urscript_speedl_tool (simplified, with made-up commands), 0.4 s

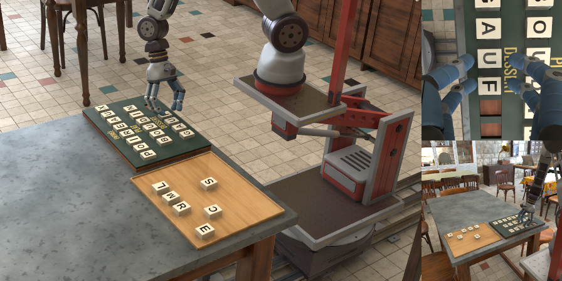R -100 875 1622, 20 93 -31, -83 -1 -55, 42, tips 18 -29 147, 18 29 147, -18 29 146, -18 -29 147. Base. Camera 936, 2 52 85, 100 -4 0

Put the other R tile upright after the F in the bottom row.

speedl(in_tool([0.199, 0.094, 0.056, 0.01, -0.01, -0.03]), a=5)
rq_move(170)
set_thumb([0.000, 0.000, 0.000])
set_index([0.000, 0.000, 0.000])
set_middle([0.000, 0.000, 0.000])
set_ring([0.000, 0.000, 0.000])
set_base([0.000, 0.000, 0.000])
